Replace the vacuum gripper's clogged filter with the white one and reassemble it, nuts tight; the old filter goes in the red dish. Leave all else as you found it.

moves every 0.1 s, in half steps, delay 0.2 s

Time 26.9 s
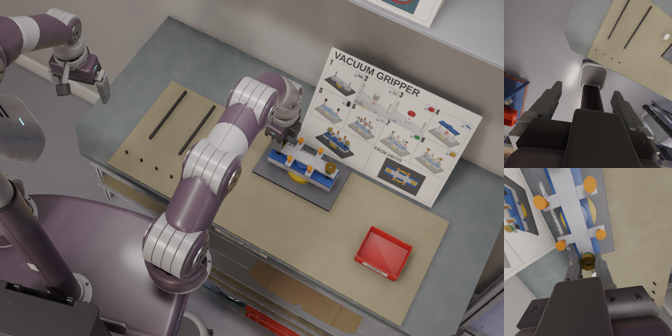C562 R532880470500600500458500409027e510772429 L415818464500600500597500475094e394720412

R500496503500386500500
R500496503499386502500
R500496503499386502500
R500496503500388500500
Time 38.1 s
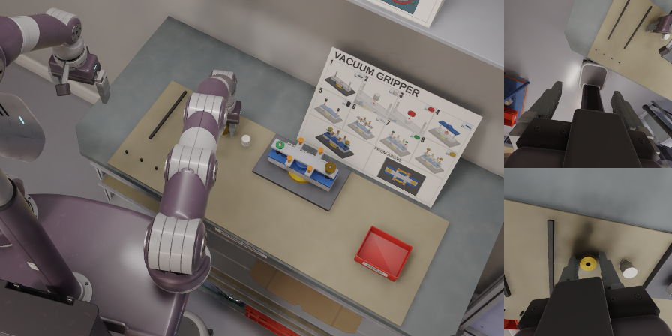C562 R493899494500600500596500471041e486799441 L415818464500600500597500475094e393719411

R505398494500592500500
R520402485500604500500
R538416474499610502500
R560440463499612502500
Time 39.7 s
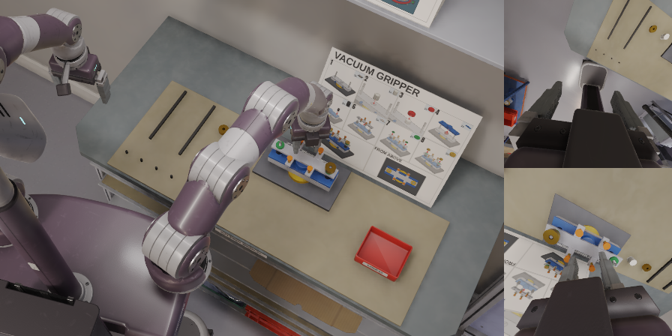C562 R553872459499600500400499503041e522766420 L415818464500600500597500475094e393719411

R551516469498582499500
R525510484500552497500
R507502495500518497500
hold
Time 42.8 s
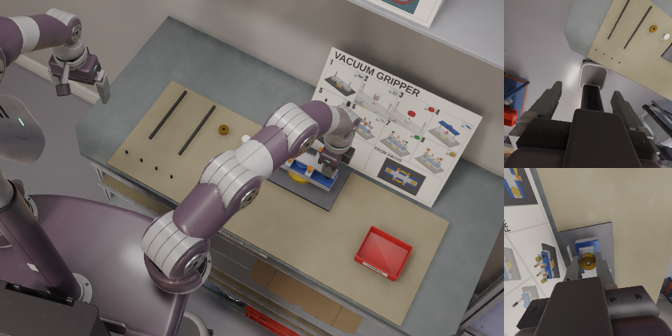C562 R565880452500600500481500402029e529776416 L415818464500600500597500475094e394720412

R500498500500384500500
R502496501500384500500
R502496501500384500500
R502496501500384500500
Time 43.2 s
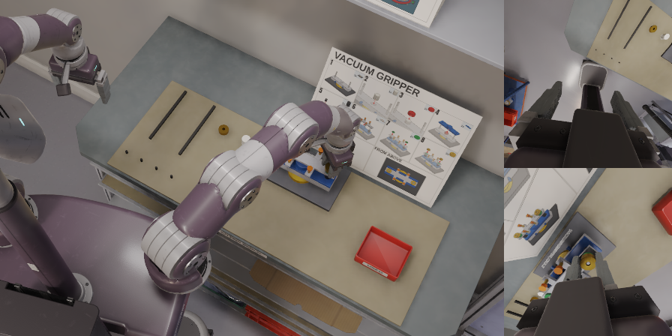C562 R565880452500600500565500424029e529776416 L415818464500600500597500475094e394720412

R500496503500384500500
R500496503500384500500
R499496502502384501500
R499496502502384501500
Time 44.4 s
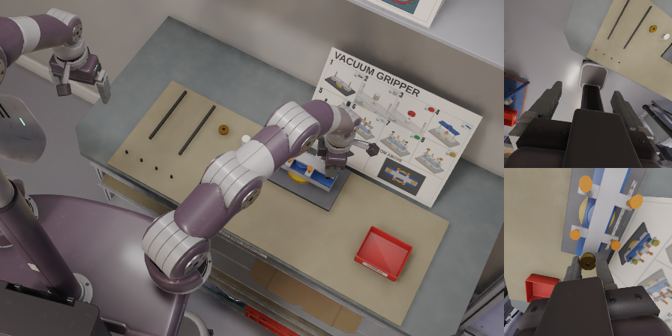C562 R565880452500600500485500599029e530775416 L415818464500600500597500475094e394720411

R498498499500478500500
hold
hold
R497498500500500500510
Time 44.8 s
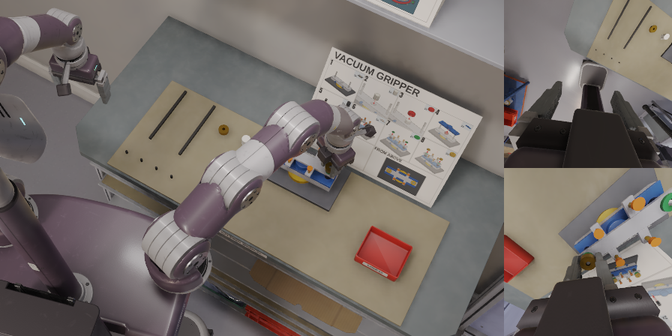C562 R565880452500600500446500584029e530775416 L415818464500600500597500475094e393720411

R497498500500500500507
hold
hold
R497496498500508500500
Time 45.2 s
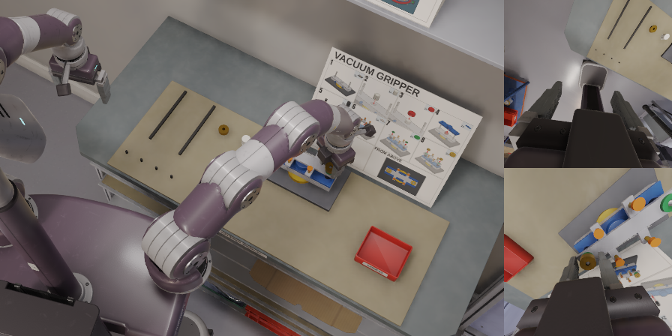C562 R565880452500600500446500584036e530775416 L415818464500600500597500475094e394720411

R498496496500548500500
R498496496500590500500
R498498499501608498500
R498498499501610498500
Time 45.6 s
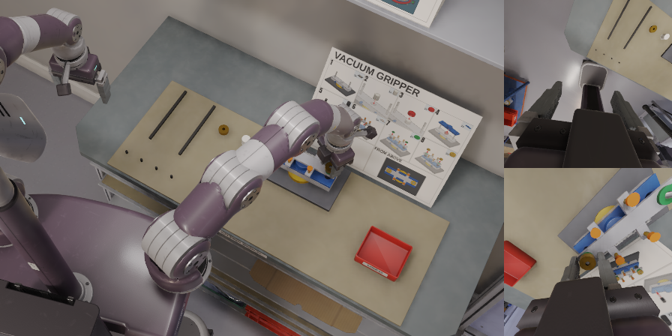C562 R565880452500600500480500598036e530775416 L415818464500600500597500475094e393720411

R497498500500610500500
R498496499500610500500
R497496498498610499500
R497498498498610499500
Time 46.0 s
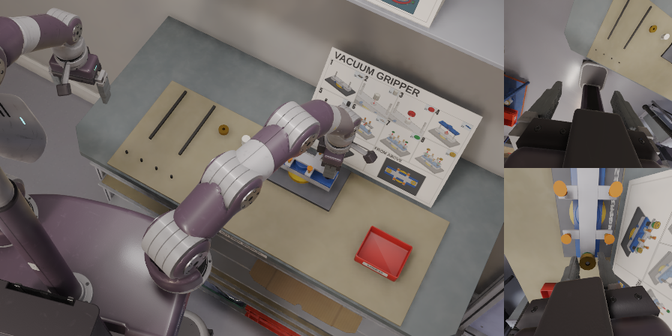C562 R565880452500600500552500586036e530775416 L415818464500600500597500475094e393720411

R498498499500610500500
R498498499500610500500
R497498498501610498500
R496498499501610498500
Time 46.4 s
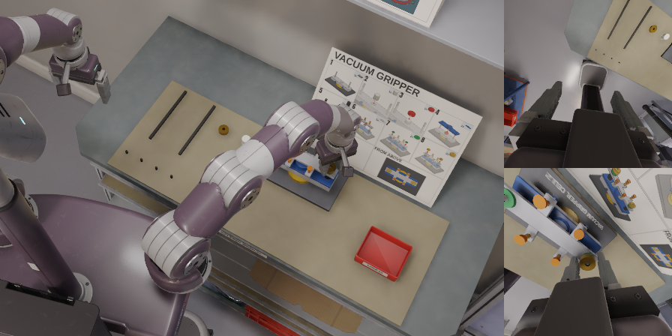C562 R565880452500600500599500517036e530775416 L415818464500600500597500475094e393720411

R497496500500610500500
R498496499500612500500
R497498498500612500500
R497498498501610498500
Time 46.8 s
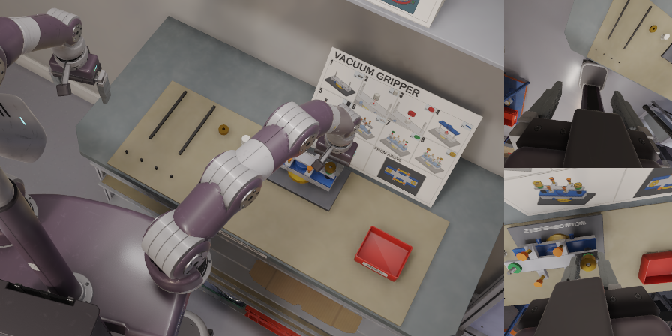C562 R565880452500600500577500437036e530775416 L415818464500600500597500475094e393720411

R498496499501610498500
R498496499500610500500
R497498498500610500500
R498498499501610498500
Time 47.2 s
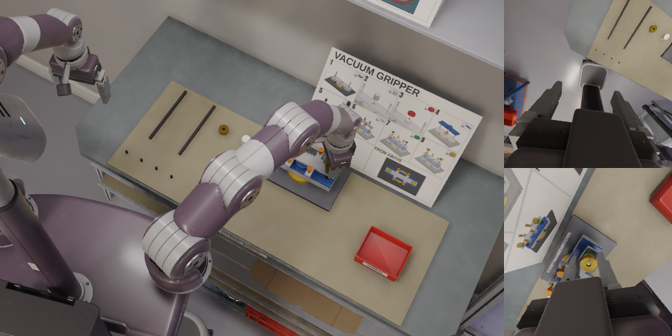C562 R565880452499600500492500400036e530775416 L415818464500600500597500475094e393720411

R497496500501610498500
R496498499500602500484
R497498498500562500500
R500498500501522498500
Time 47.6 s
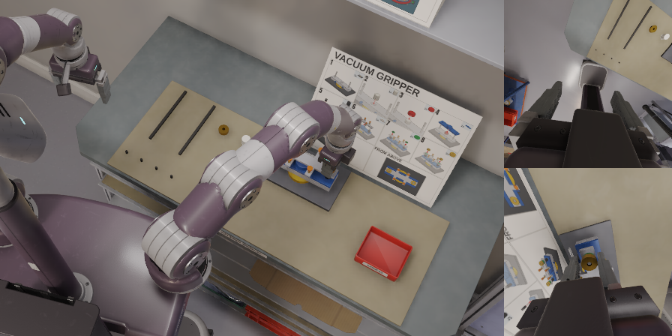C562 R565880452499600500421499439029e530775416 L415818464500600500597500475094e393720411

hold
R500498500501492498500
R500498500500450500500
R500498500500408500500
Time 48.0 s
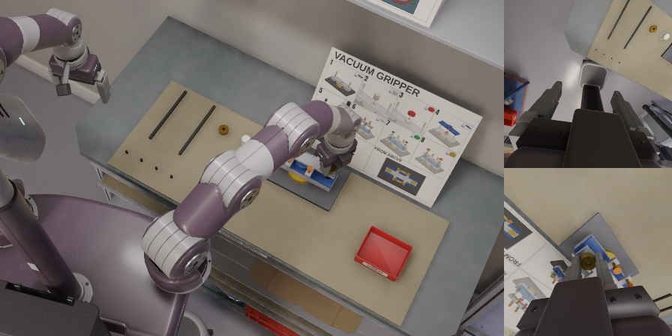C562 R565880452499600500416499445029e530775416 L415818464500600500597500475094e394720411

R500498500500392500500
R500498500500388500500
R500498500500388500500
R500498500500388500500
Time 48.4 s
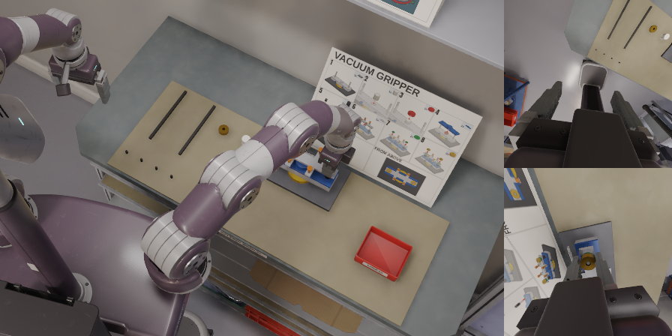C562 R565880452500600500467500405029e529775416 L415818464500600500597500475094e394720411

R500498500500388500500
R500498500500388500500
R500498500500388500500
R500498500500386500500
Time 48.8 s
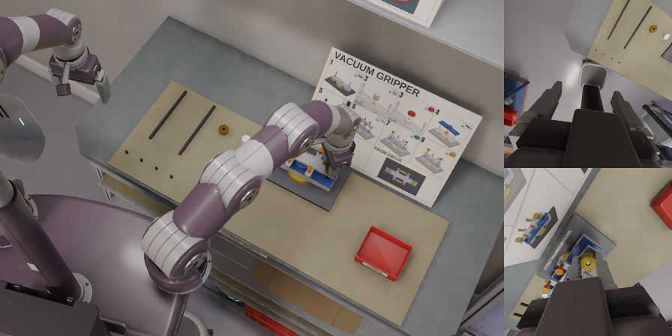C562 R565880452500600500559500419029e529775416 L415818464500600500597500475094e394720411

R500498500500388500500
R500498500500388500500
R500498500500388500500
R500498500500388500500
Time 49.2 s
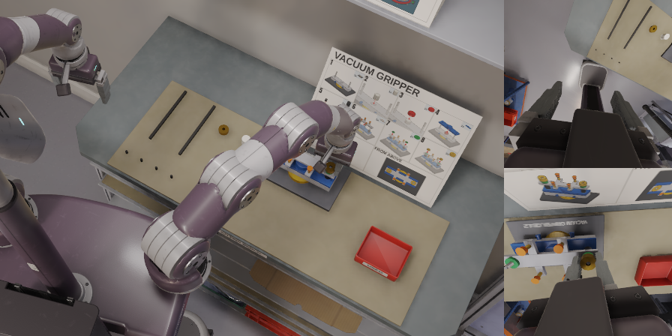C562 R565880452500600500600500492029e529775416 L415818464500600500597500475094e394720411

R500498500500386500500
R500498500500386500500
R500498500500388500500
R500498500499388502500
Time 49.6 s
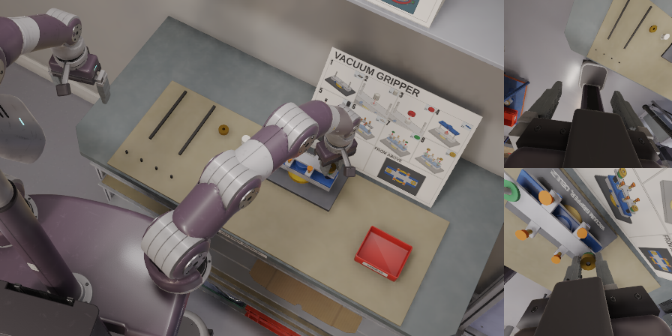C562 R565880452500600500578500562029e529775416 L415818464500600500597500475094e394720411

R500498500499388502500
R500496500500388500500
R500496500500388500500e505494504 Le500502500
R500496500500396500500
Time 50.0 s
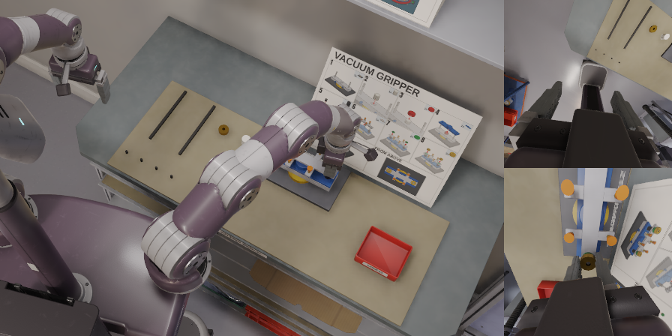C562 R565880452500600500494500600029e529775416 L415818464500600500597500475094e394720411

R500496500500434500500
hold
hold
R500498500501498498500
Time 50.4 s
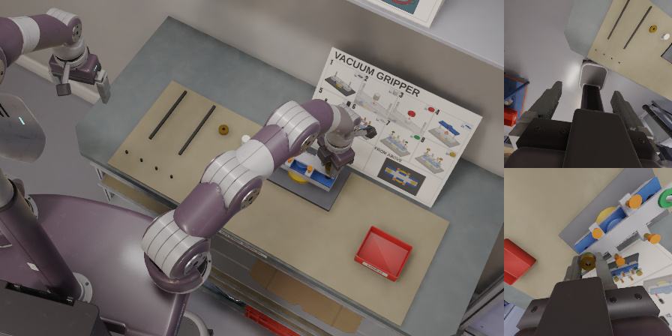C562 R565880452500600500447500585029e530775416 L415818464500600500597500475094e393720411

hold
hold
R500498500500498500510
R500498500500498500507
hold
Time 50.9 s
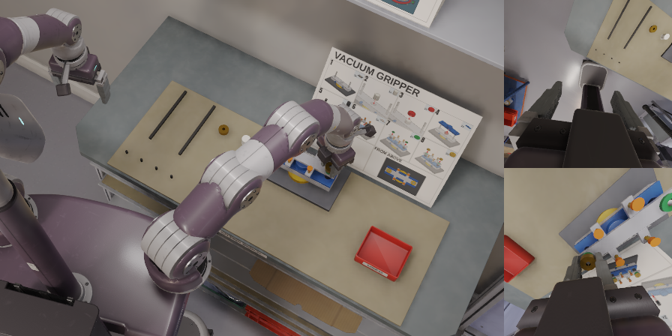C562 R565880452500600500447500585030e530775416 L415818464500600500597500475094e393720411

hold
R497496498500508500500
R497496498501548498500
R497496498501590498500
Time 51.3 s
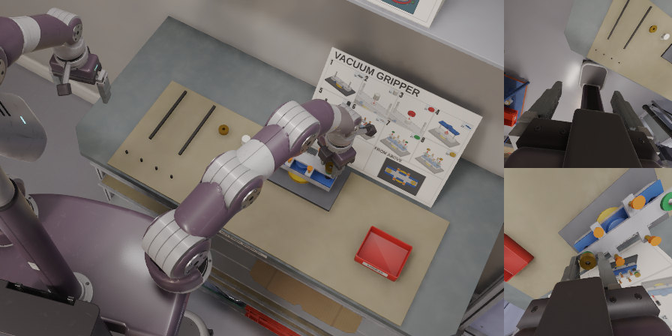C562 R565880452500600500449500586036e530775416 L415818464500600500597500475094e393720411

R497498498500606500500
R498498499500610500500
R496498499500612500500
R496498499500610500500
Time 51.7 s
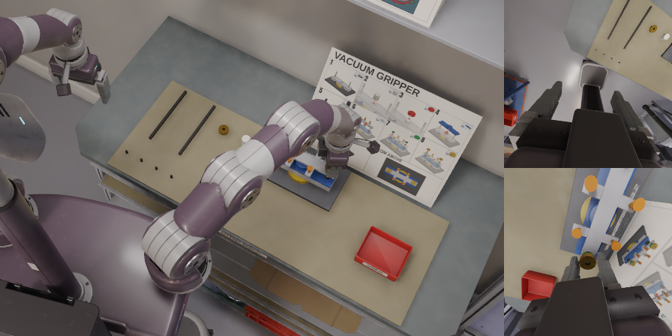C562 R565880452500600500533500594036e530775416 L415818464500600500597500475094e393720411

R498496499498610499500
R498496499498610499500
R498498499501610498500
R497498498501610498500
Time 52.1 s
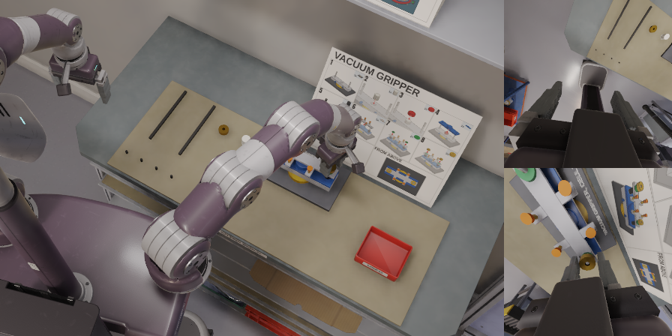C562 R565880452500600500593500537036e530775416 L415818464500600500597500475094e393720411

R497496498500610500500
R498496499500610500500
R498498499500610500500
R497498498500610500500
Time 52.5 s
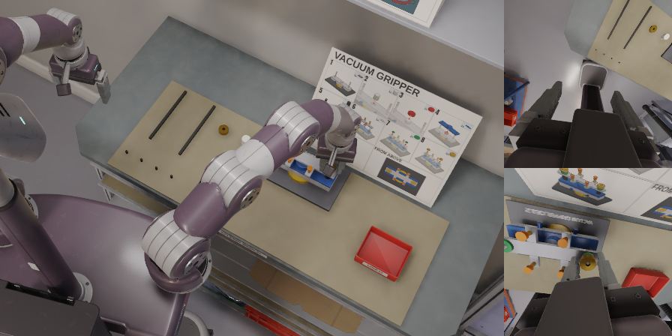C562 R565880452500600500593500464036e530775416 L415818464500600500597500475094e393720411

R497498498500610500500
R496498499501610498500
R496498499501610498500
R498496499500612500500
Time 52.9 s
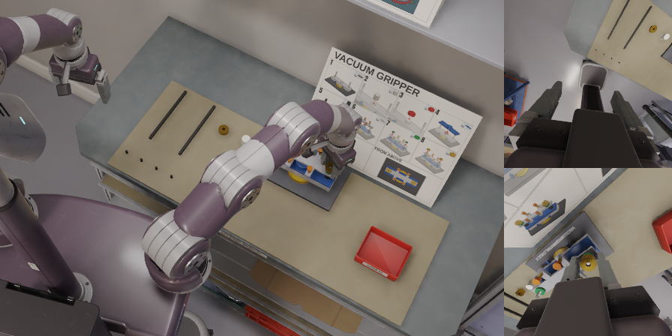C562 R565880452500600500524500403036e530775416 L415818464500600500597500475094e393720411

R498496499500612500500
R498498499500610500500
R498498499501610498500
R498496499500602497484
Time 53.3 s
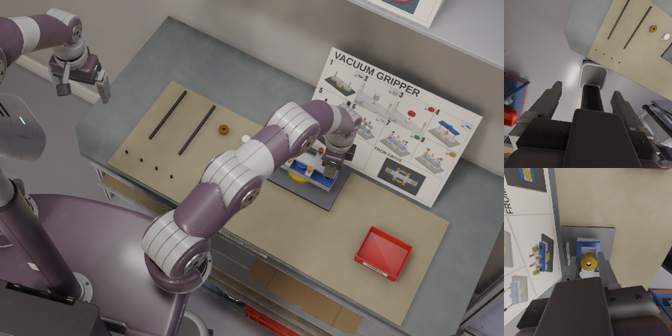C562 R565880452499600500451500413036e530775416 L415818464500600500597500475094e393720411

R496496499500562500500
R496498499500520500500
hold
R500498500501492498500
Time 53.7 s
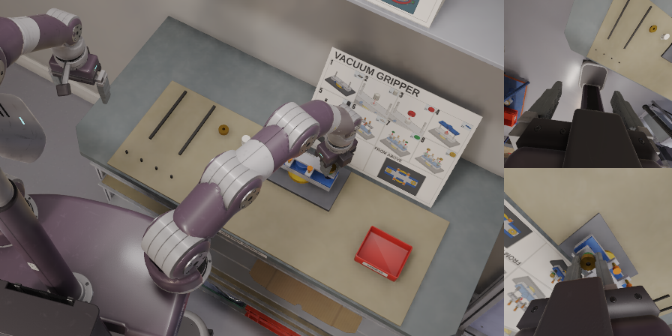C562 R565880452499600500415499447028e530775416 L415818464500600500597500475094e393720411

R500498500501452498500
R500498500500410500500
R500498500500392500504
R500496500500388500500
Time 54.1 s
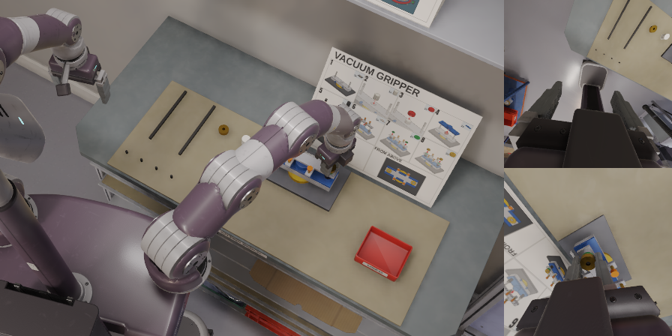C562 R565880452500600500439500421027e529775416 L415818464500600500597500475094e393720411

R500496500499386502500
R500496500499386502500
R500496500500388500500
R500496500500388500500
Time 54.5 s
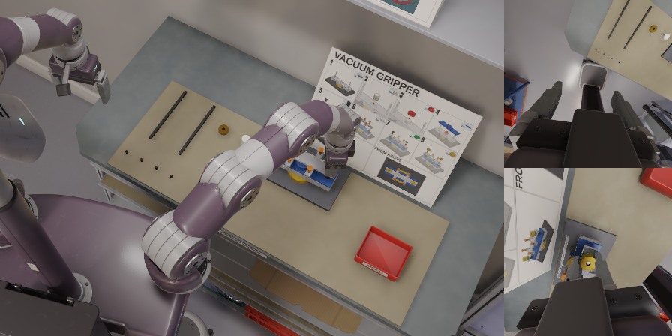C562 R565880452500600500530500405027e529775416 L415818464500600500597500475094e393720411

R500496500500388500500
R500496500500388500500
R500496500500386500500
R500496500500386500500
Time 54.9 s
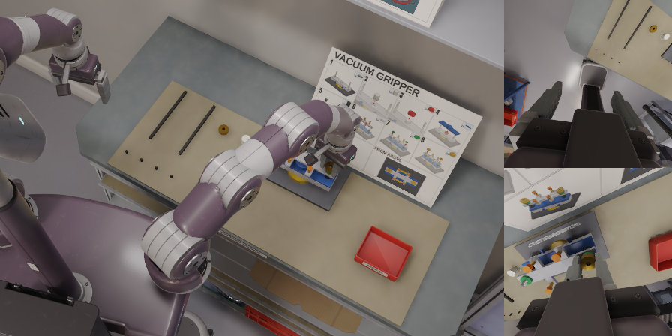C562 R565880452500600500587500451027e529775416 L415818464500600500597500475094e393720411

R500496500499388502500
R500496500499388502500
R500496500500386500500
R499496502502386501500
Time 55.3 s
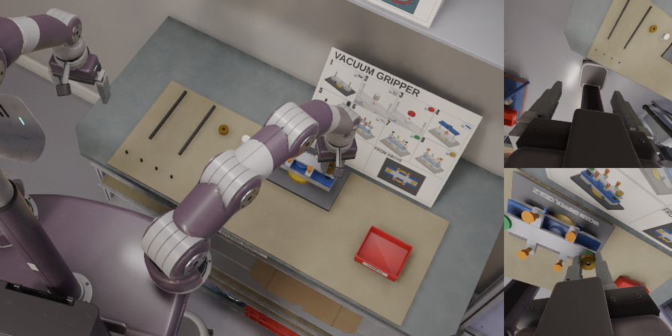C562 R565880452500600499594500533027e529775416 L415818464500600500597500475094e393720411

R499496502502388501500
R500496500500388500500
R500496500500388500500
R500496500500388500500
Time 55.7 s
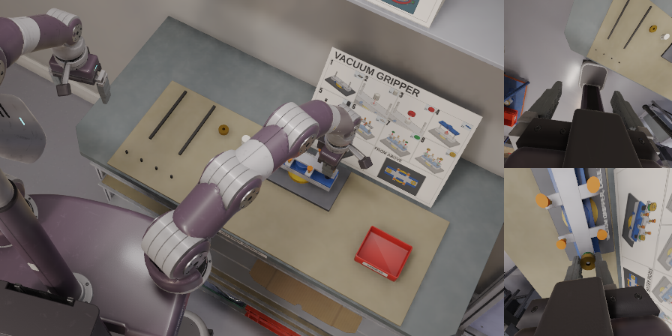C562 R565880452500600500526500597027e529775416 L415818464500600500597500475094e393720411

R500496500500388500500
R500496500500396500500
R500496500500434500500
hold
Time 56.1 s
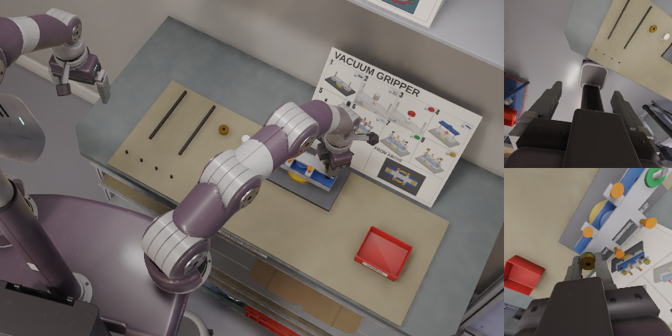C562 R565880452500600500455500589027e529775416 L415818464500600500597500475094e393720411

R500496500500496500500
hold
R500496500500498500510
R500496500500500500509
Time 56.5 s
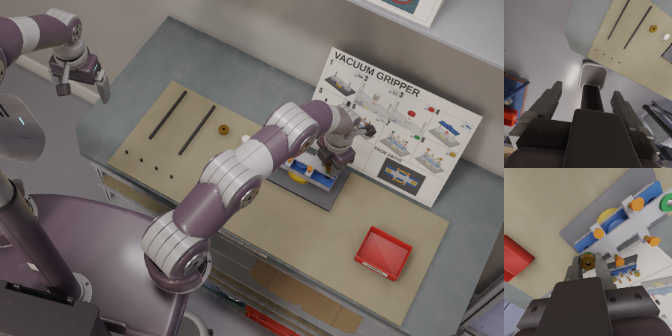C562 R565880452500600500447500585027e529775416 L415818464500600500597500475094e393720411

R497498498
hold
R497498498500506500500
R497498498500546500500
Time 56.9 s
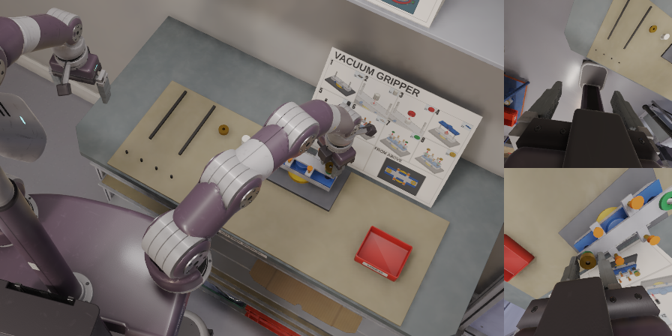C562 R565879452500600500447500585036e529775416 L416818464500600500597500475094e393720411

R497498498500590500500
R498498499500608500500
R498496499501610498500
R497496498500610497500
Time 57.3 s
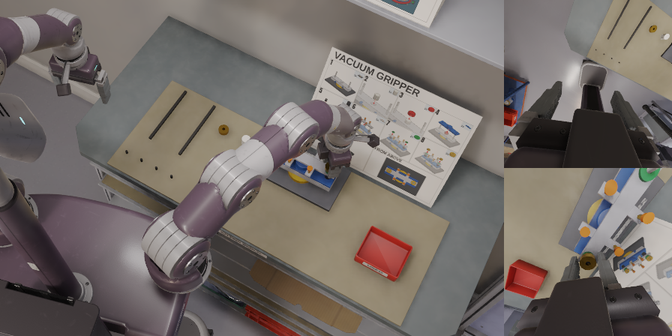C562 R565880452500600500512500599036e529775416 L415818464500600500597500475094e393720411

R496498499500610500500e503498505 Le500502503
R497498500500610500500
R498498499500610500500
R497496498500610500500
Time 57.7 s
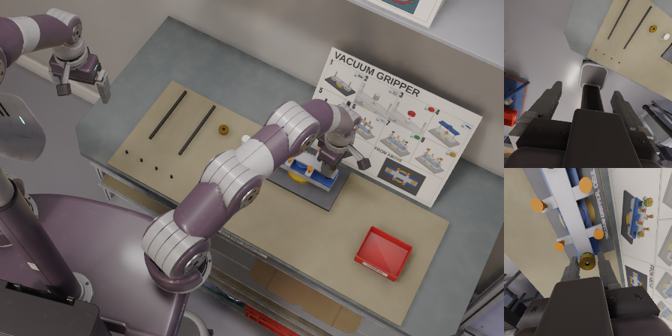C562 R565880452500600500576500565036e530774416 L415818464500600500597500475094e393720411

R497496498500612500500
R497498498500610500500
R498498499500610500500
R498498499498610499500
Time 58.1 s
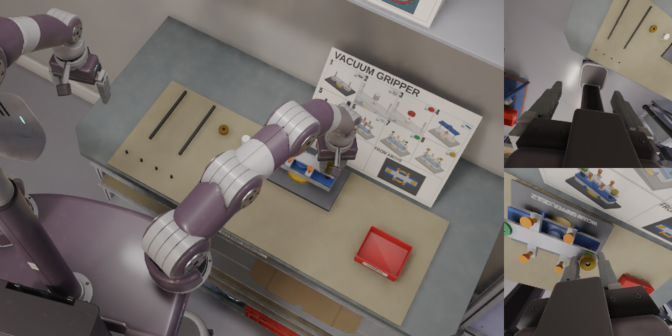C562 R565879452500600500599500485036e530774416 L415818464500600500597500475094e393720411

R497498498498610499500
R497498498501610498500
R498496499501610498500
R498496499500610500500
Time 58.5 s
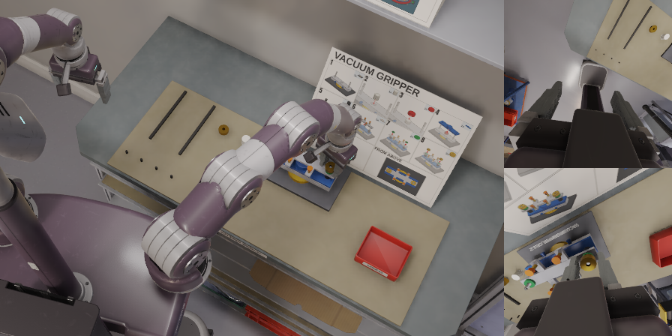C562 R565880452500600500544500410036e530775416 L415818464500600500597500475094e393720411

R496498499500610500500
R496498499501610498500
R498496499501610498500
R498496499501610498500
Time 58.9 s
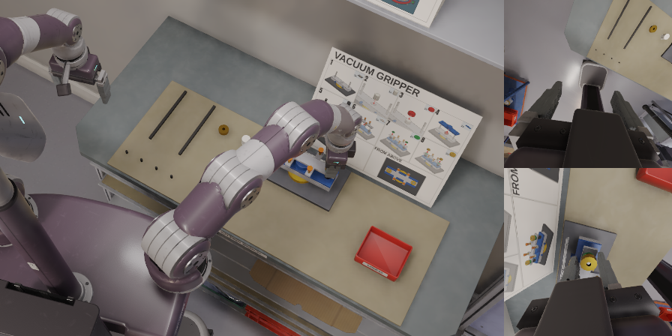C562 R565880452499600500471500404036e530775416 L415818464500600500597500475094e393720411

R498498499500602500484
R497498498500564500500
hold
R500496500
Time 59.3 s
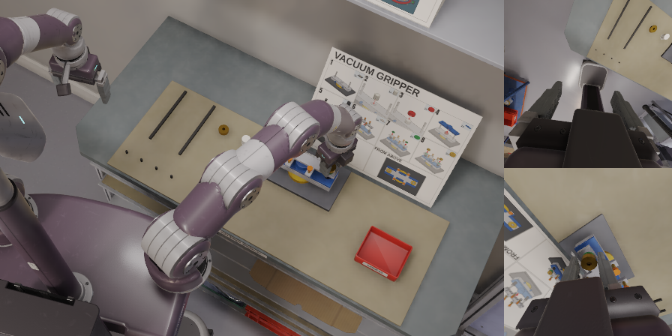C562 R565880452499600500416499446027e530775416 L415818464500600500597500475094e393720411

R500496500500492500500
R500496500501452498500
R500496500501410498504
R500496500500392500500
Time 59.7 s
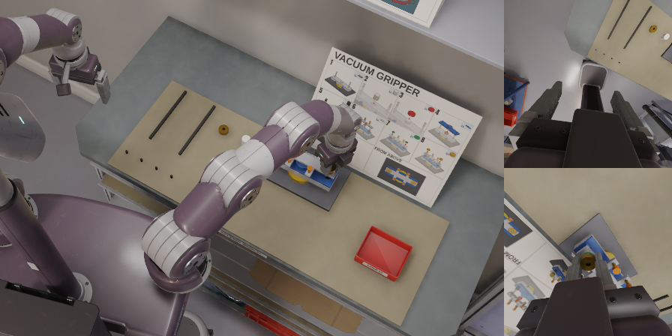C562 R565880452499600500425500434027e530775416 L415818464500600500597500475094e393720411

R500496500500388500500
R500496500500388500500
R500496500500388500500
R500496500500388500500
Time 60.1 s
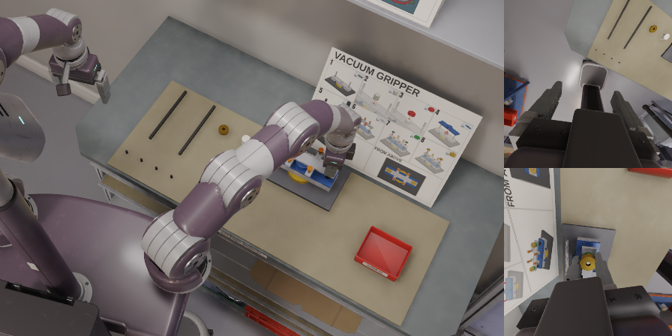C562 R565880452500600500499500400027e529775416 L415818464500600500597500475094e393720411

R500496500500390500500
R500496500500388500500
R500496500500388500500
R500496500499388502500
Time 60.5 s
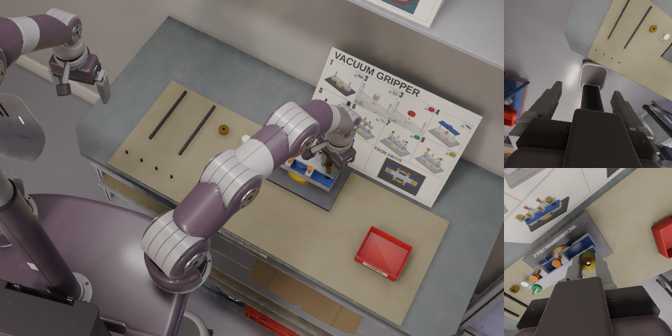C562 R565880452500600500582500442027e529775416 L415818464500600500597500475094e393720411

R500496500499388502500
R500496500500388500500
R500496500502388501500
R500496500502388501500
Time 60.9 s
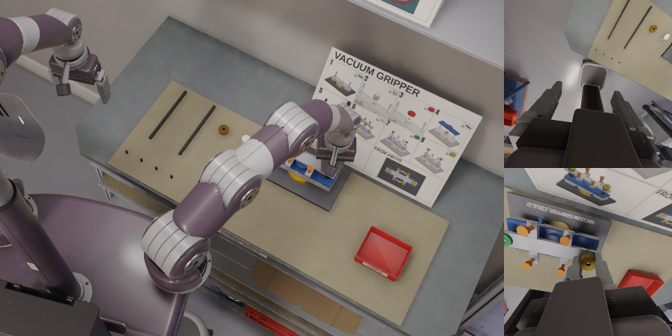C562 R565879452500600499599500513027e529775416 L415818464500600500597500475094e393720411

R500496500500388500500
R500496500500388500500
R500496500500388500500
R500496500500390500500
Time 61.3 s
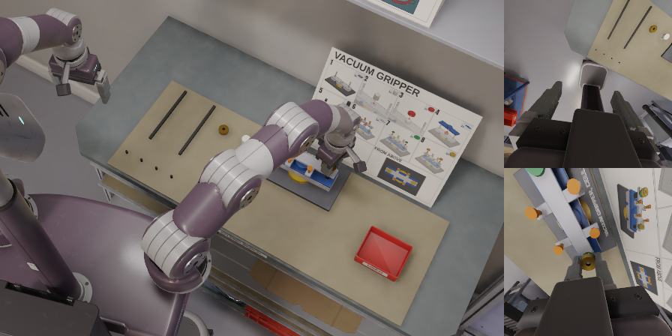C562 R565879452500600500554500584027e529775416 L415818464500600500597500475094e393720411

R500496500500390500500
R500496500500388500500
R500496500500396500500
R500496500500436500500
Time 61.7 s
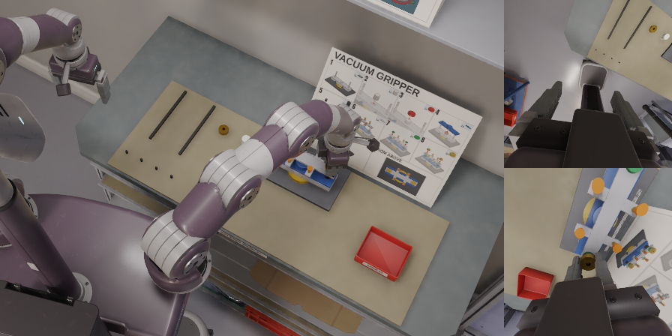C562 R565879452500600500472500596027e529775416 L415818464500600500597500475094e393720411

R500496500501478498500
hold
hold
R500494500
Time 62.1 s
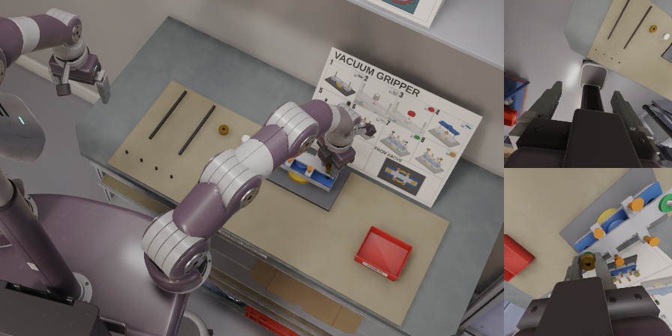C562 R565879452500600500446500584027e529775416 L415818464500600500597500475094e393720411

R500492500
hold
hold
R500478500500518500500
R500464497500540500500
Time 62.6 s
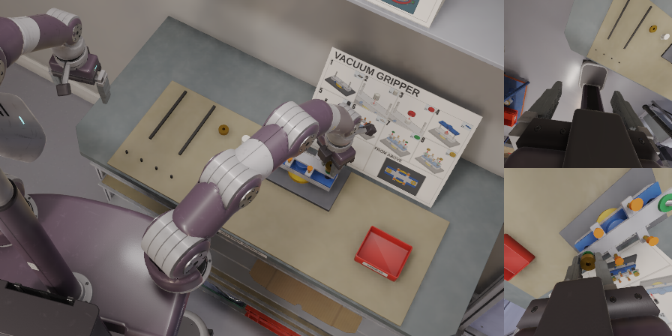C562 R565879452500600500446500584027e529774416 L415818464500600500597500475094e393720411

R501464480501568498500
R496472456500590500500
R498480432500592500500
R497488411500586500500
